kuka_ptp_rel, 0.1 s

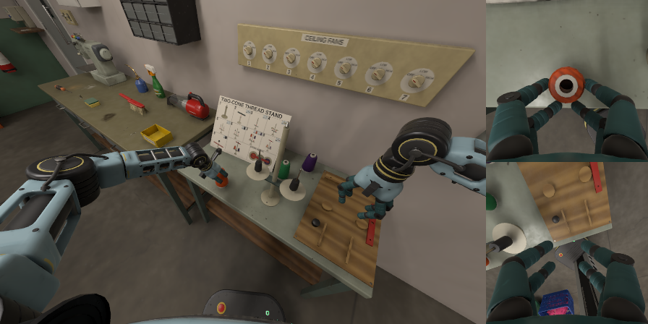R joints 98 78 -93 127 -86 93 9, 376 -286 267, 0 0 -100, -77 -64 0, 39, tips 19 -27 131, 19 28 131, -19 27 131, -19 -27 131. L joints 77 38 -103 80 -105 47 -70, 585 159 76, 32 -19 -93, -50 -87 0, 45, tips 19 30 131, 19 -31 131, -19 -15 127, -19 14 127. Torso joints 701. Base. Camera 133 6 673, 68 6 -73, 8 -100 0

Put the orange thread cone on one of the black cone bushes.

R: GRIP(38.7)
L: PTP_REL {A1 1.53, A2 0.71, A3 0.53, A4 2.00, A5 0.29, A6 1.82, A7 0.82}
L: GRIP(29.6)
